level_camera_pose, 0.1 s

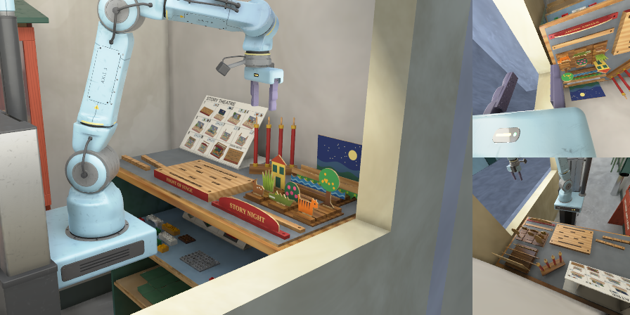R 53 202 1195, 0 100 1, -59 -1 81, 57. Camera 603, 0 28 96, 100 -1 0
R513551549500600501441499581057

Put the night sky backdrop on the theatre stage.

R519558558501600504453497588026
